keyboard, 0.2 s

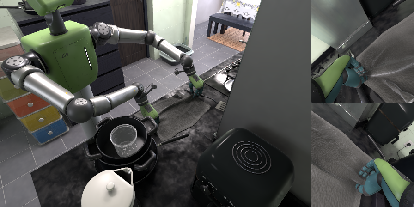R -33 786 662, 0 100 0, 65 0 -76, 29, tips 15 21 124, 21 64 126, 4 64 125, -12 61 122, -28 70 110. L 229 767 875, 1 100 -1, -64 1 77, 1, tips 16 -36 125, 23 -52 126, 4 -51 125, -13 -47 122, -28 -49 110. Camera 1659, -2 69 72, 100 3 0

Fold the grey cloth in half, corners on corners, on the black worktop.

R> x11 thumb 0 3 0 index 0 -4 0 middle 0 -3 0 ring 0 -3 0 little 0 -4 0 L> x1
